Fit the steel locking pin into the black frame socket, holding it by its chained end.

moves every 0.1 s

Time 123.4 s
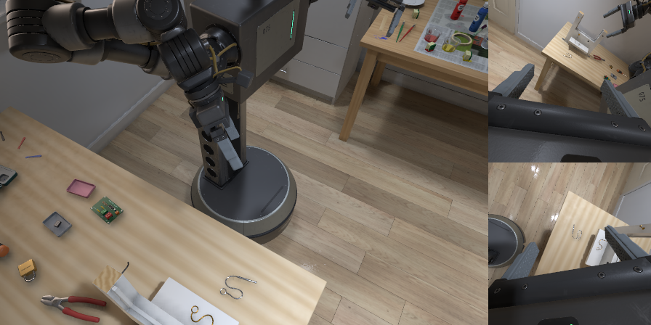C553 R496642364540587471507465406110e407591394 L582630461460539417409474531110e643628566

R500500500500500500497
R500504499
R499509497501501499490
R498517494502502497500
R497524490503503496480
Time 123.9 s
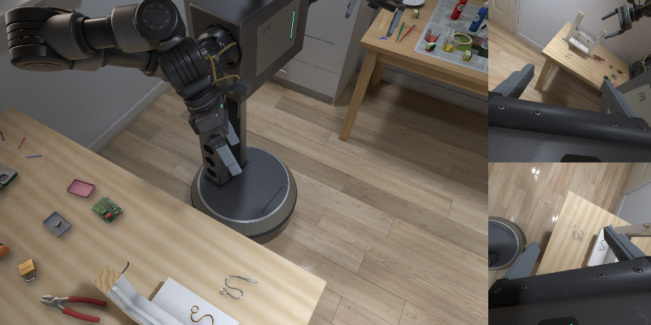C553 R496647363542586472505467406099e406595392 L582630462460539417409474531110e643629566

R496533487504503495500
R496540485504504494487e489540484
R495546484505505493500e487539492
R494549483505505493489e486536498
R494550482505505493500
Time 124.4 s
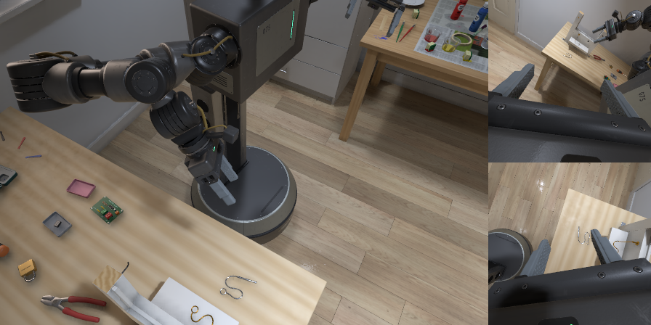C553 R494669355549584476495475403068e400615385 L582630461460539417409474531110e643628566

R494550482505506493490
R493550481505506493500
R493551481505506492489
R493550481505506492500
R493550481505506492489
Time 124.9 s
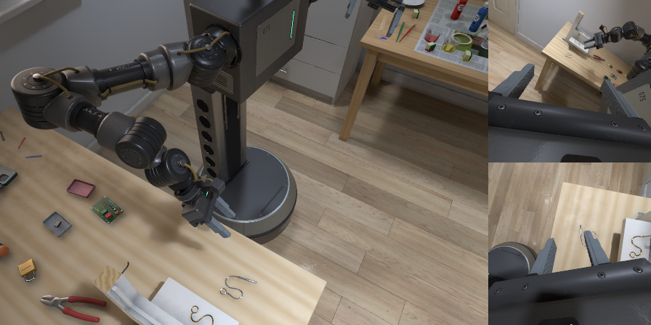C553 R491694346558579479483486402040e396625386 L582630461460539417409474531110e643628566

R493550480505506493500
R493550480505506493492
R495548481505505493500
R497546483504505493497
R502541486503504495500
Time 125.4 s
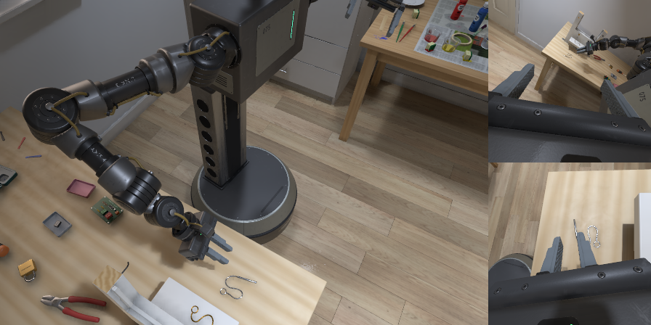C553 R489719337565573481474498404024e399632380 L582630461460539417409474531110e643628566

R506536488502503497500
R509530491
R510526493500501499500
R509519495
R507513497
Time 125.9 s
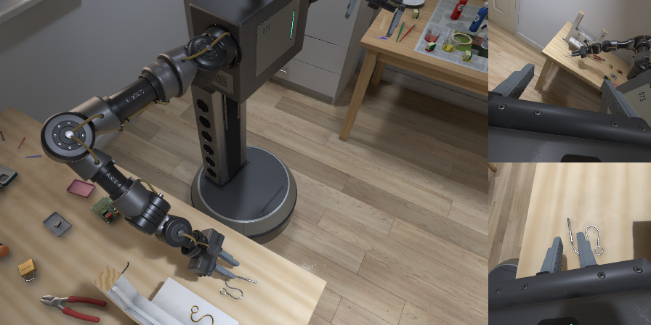C553 R494732333567572480472500404024e407639371 L582630461460539417409474531110e643628566

R504507499
hold
hold
R501500500500500500497
R502504499
R504508499500500500493
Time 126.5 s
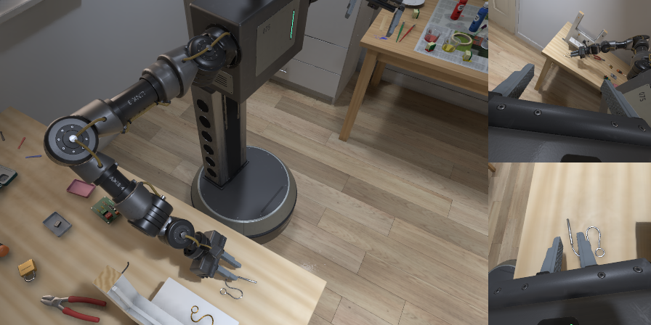C553 R495734332567572480472500404022e409641369 L582630461460539417409474531110e643628566

R506512499
R507514498
R505512498500501499500
R503509499
R501507499
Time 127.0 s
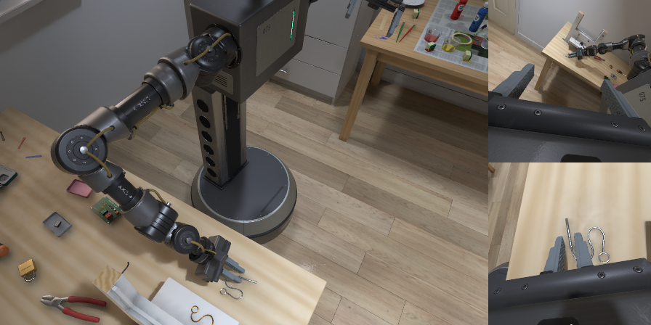C553 R498740332567572480471500404017e413644366 L582630461460539417409474531110e643628566

R501505500
R501503500
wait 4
R500500500
hold
hold
R500501501
hold
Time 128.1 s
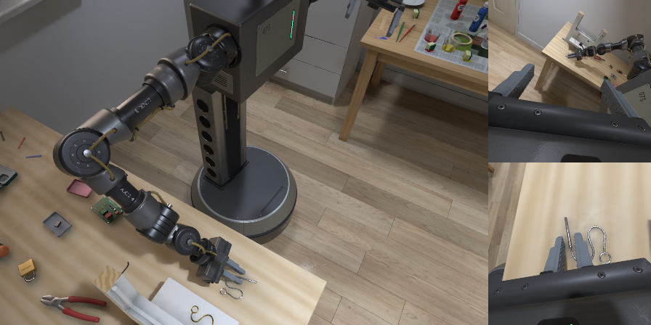C553 R498742332567571480471500404018e414645365 L582630461460539417409474531110e643628566

R500501500
hold
hold
R500501500500500501483
hold
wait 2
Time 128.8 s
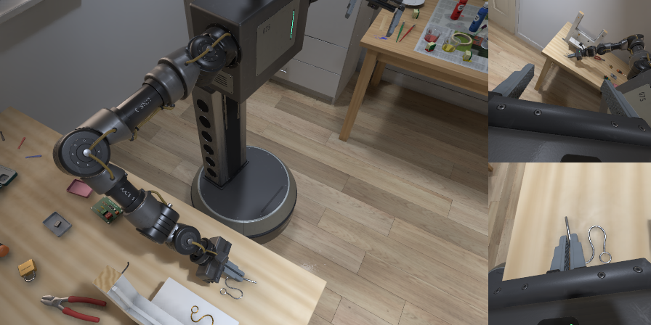C553 R498742332567572480471500404004e414645365 L582630462460539417409474531110e643628566

hold
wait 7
Re503497497 Le500501500
hold
hold
Re503497497 Le500500500
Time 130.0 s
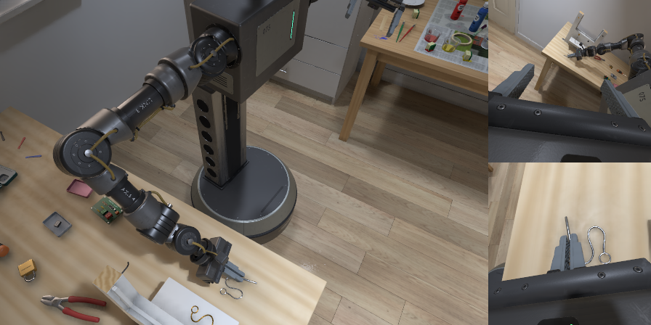C553 R498742332567572480471500404004e415644364 L582630461460539417409474531110e643629566

hold
hold
Re503497498 Le500500501
hold
hold
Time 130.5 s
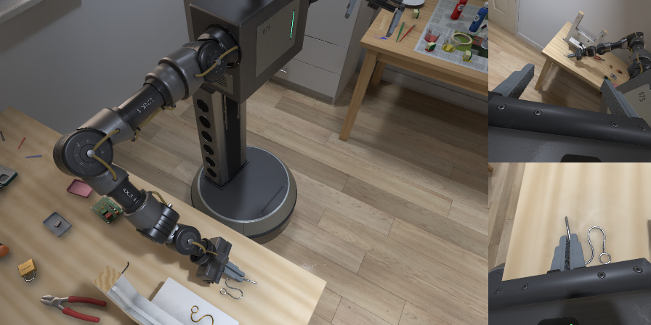C553 R498742332567572480471500404004e416643363 L582630461460539417409474531110e643629566

Re504497497 Le500500499
hold
hold
R499499500501502500500e504494497 Le500500501
R499496500501505500500e506491496
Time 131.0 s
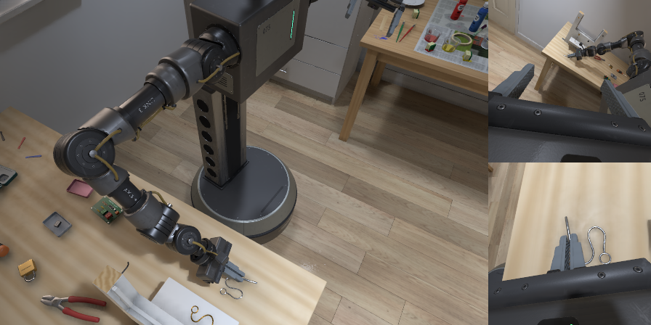C553 R498742331566572479470500405004e418641362 L582630461460539417409474531110e643629566

R499492499500508500500e502489499
R500488498499511500500e501489500
R499485498500515500500e500487501
R497483497500517500500
R494484497500519500500
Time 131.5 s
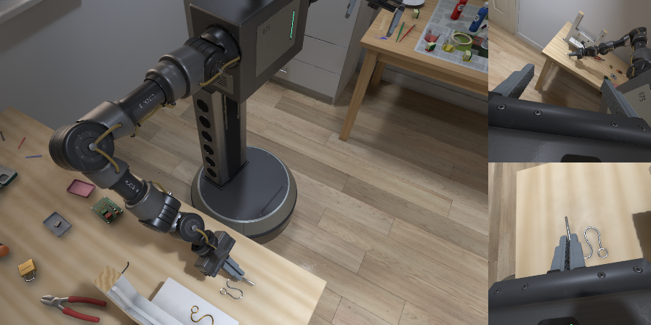C553 R497736331560572466451500413004e418635362 L582630461460539417409474531110e643629566

R492484496500520500500
R489485495500520500500
R486486494500520500500
R484487495500520500500
R484487495500520500500
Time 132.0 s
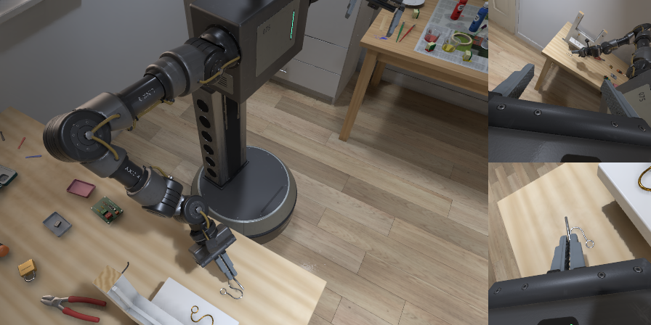C553 R491728328545572447424501435004e419628363 L582630461460539417409474531110e643628566

R484486495500520500500
R484486495500520500500
R484487495500520501500
R483487496500520501500
R483487496500520500500
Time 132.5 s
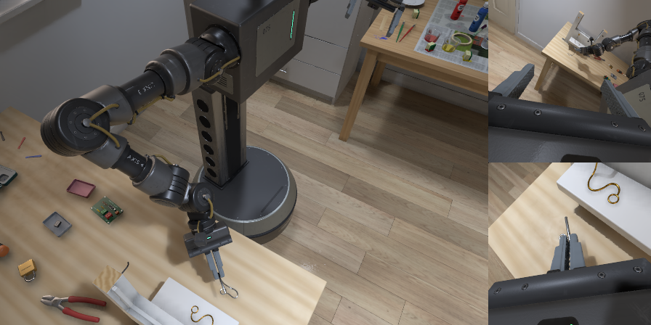C553 R483721326524572435406500465004e420622363 L582630461460539417409474531110e643628566

R483487497500520500500
R483487496500520501500e521492489
R482486496500521501500
R481486496500521501500
R482487496500521501500
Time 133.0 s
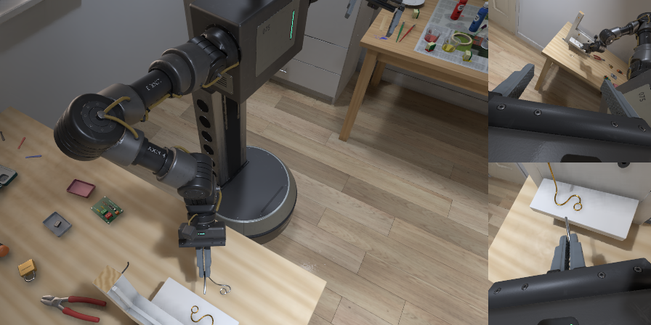C553 R474714324501572430400501500004e432616358 L582630461460539417409474531110e643628566

R483487497501520501500
R483487498501520500500
R483488497500519500500
R483490494500518501500
R485492491500515501500
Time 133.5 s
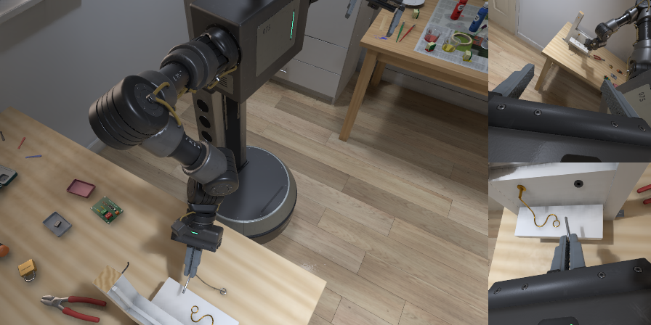C553 R466708322478572434405500532004e453604355 L582630462460539417409474531110e643628566

R487494489501513500500
R487496486500511500500
R487497485500510500500
R490498488500508500500
R493498491500505500500
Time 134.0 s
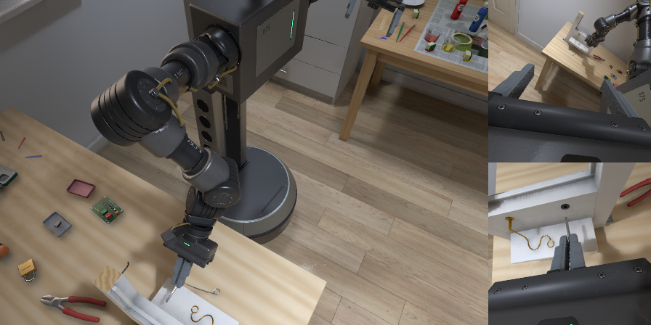C553 R460706315466572440413500550004e454603356 L582630461460539417409474531110e642628566

hold
hold
R500500500
hold
hold
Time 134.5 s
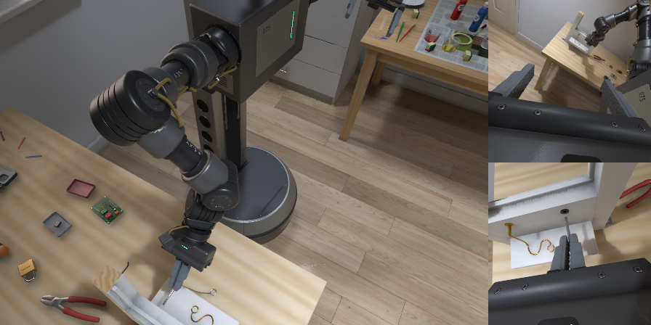C553 R459706314465572440414500551004e453603356 L582630461460539417409474531110e643628566

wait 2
R499500500
R499500498
R498500497499501500500
R498500496
R498500496
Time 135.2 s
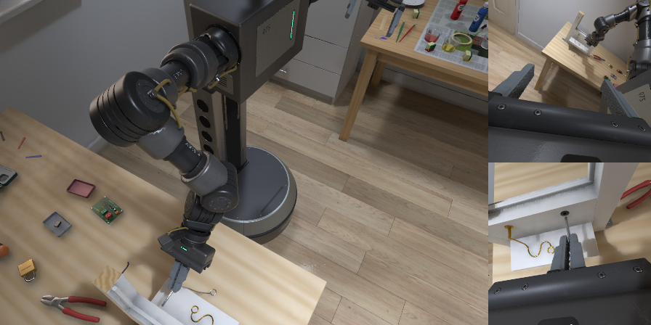C553 R459706313464572440414500552004e453603356 L582630461460539417409474531110e643628566

R498500496
R497500497
R497500497
R497500496
R497500495
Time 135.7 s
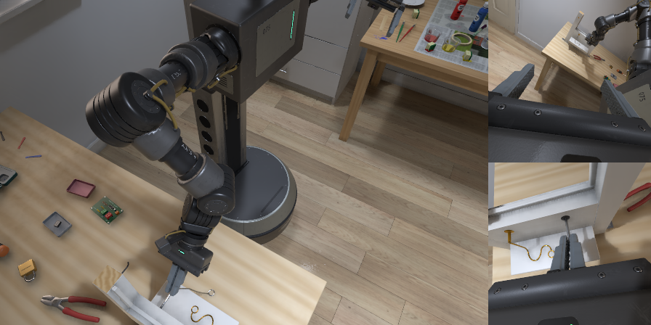C553 R457706311464572440414500552004e451604356 L582630461460539417409474531110e643628566

R497500495
R497499495
R497499495
R497500495
R497500494
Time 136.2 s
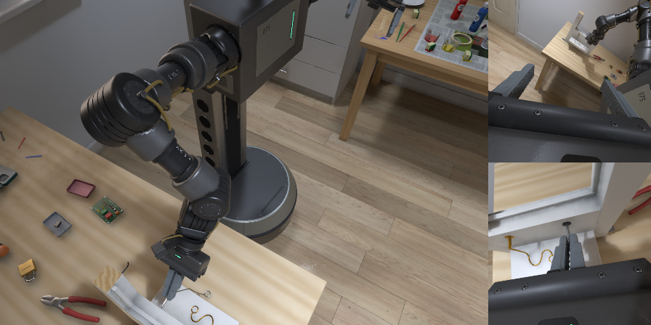C553 R456706309464572440414500552004e448604356 L582630461460539417409474531110e643628566

R497500494
R497500494
R496500494499500501500
R496500494
R496500494
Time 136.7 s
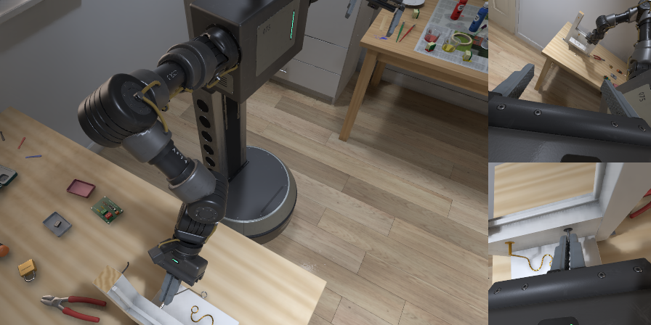C553 R455706306464571440414500552004e447605356 L582630462460539417409474531110e643628566

R496500494
R496500494
R496500495
hold
hold
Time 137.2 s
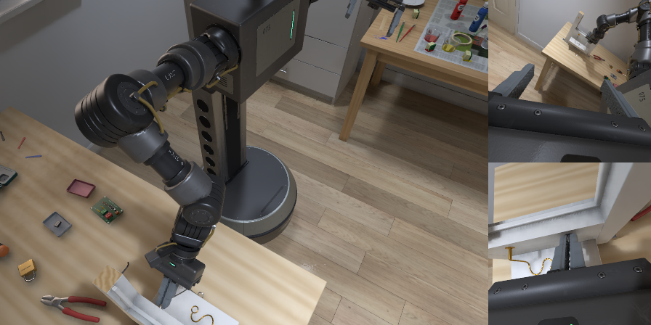C553 R454706304464572440414500552004e446605357 L582630462460539417409474531110e643628566

hold
R499500499
R499500499500500500518
hold
hold
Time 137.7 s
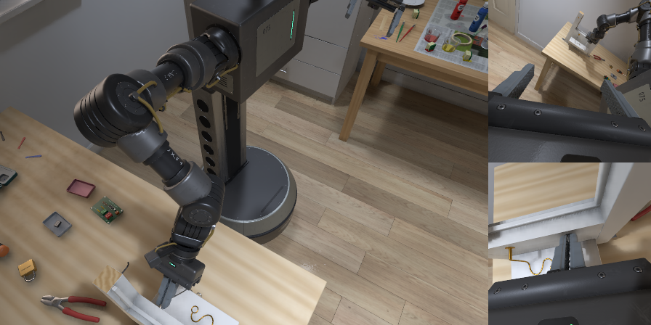C553 R453706304464572440414500552008e445605357 L582630461460539417409474531110e643628566

hold
hold
hold
R501499502500500500505
R503496505
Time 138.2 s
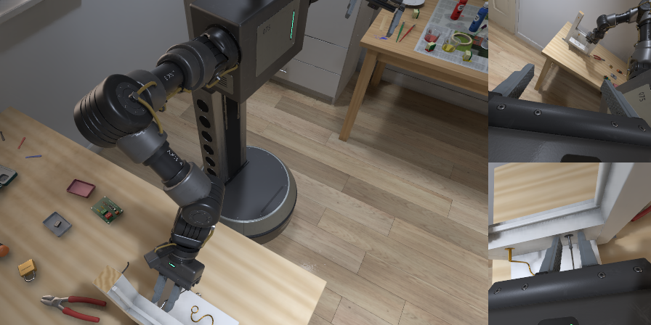C553 R453706304464572440415500552027e445605357 L582630461460539417409474531110e643628566

R506491510500500500510
R510485516e514483504
R514480522500500500512
R516475527
R517473529500500501508
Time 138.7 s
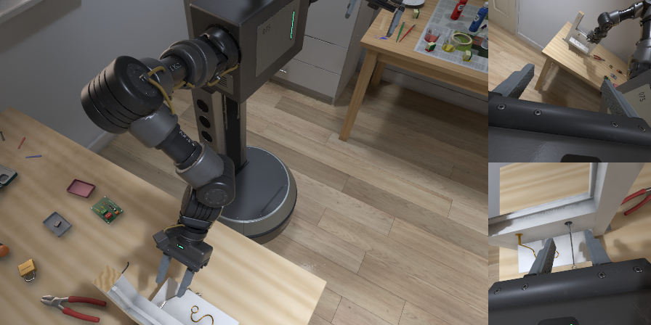C553 R459698313464572440414500552049e451597359 L582630461460539417409474531110e643628566

R516475527
R513480522500501500503
R509486515
R505491510
R503496505
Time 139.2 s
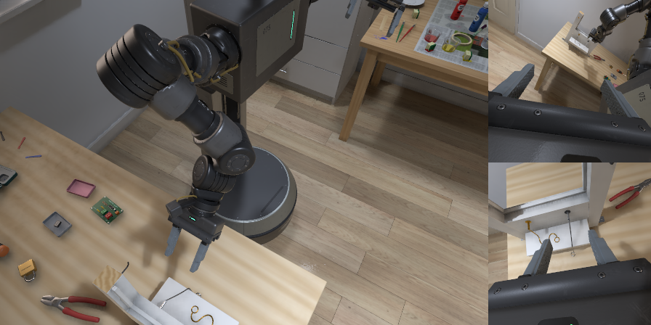C553 R465689323464571440415500552060e459587364 L582630461460539417409474531110e643628566

hold
hold
hold
hold
hold
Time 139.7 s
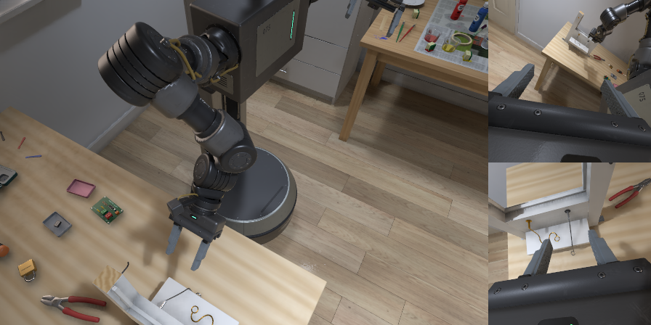C553 R465689324464571440415500552060e460587364 L582630461460539417409474531110e643628566

hold
hold
hold
hold
hold
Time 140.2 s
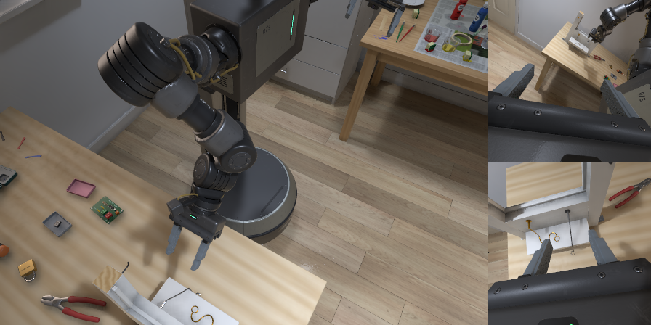C553 R465689324464571440415500552060e460587364 L582630461460539417409474531110e643628566

done
